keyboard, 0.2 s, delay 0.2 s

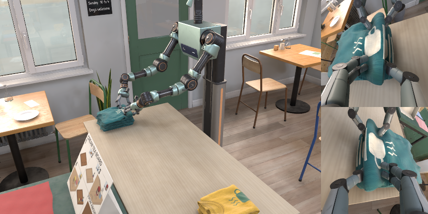R -313 952 1996, -2 69 -73, -81 -44 -39, 27, tips 0 -23 145, 12 21 147, -12 22 147. L -260 951 1886, -60 68 42, 79 46 40, 28, tips 0 23 145, 12 -21 147, -12 -22 147. Base. Camera 1035, -2 43 90, 100 4 0

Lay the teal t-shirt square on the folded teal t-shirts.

R> d2 i1 l1 z12 thumb 0 2 0 index 0 2 0 middle 0 3 0 L> d1 i1 l1 z18 thumb 0 3 -1 index 0 -2 0 middle 0 -3 0
